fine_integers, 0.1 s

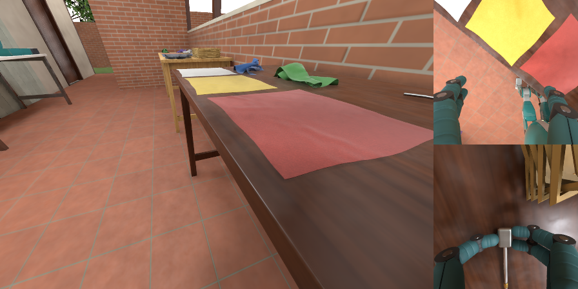R 628 -257 9, 0 0 -100, -71 70 0, 18, tips 0 -19 129, 12 16 130, -12 16 131. L 462 340 226, 0 0 -100, 0 -100 0, 126, tips 0 75 145, 12 -74 147, -12 -74 147. Base. Head 34 34. Camera 166 50 108, 68 47 -56, 57 -82 0
62767,-25695,872,-12056,28954,19,1788,0,-1886,12900,1151,1648,13049,-1151,1575,13075,46179,34018,22642,31403,20,7,12610,0,7514,14544,1152,-7405,14655,-1152,-7405,14655,0,0,0,6018,5999

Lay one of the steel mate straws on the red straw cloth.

62767,-25694,1672,-12060,28950,20,288,0,-1418,12691,1151,1254,12911,-1152,1193,12917,46185,34016,22636,31403,19,8,12610,0,7514,14544,1152,-7405,14655,-1152,-7405,14655,14,4,0,6006,5984
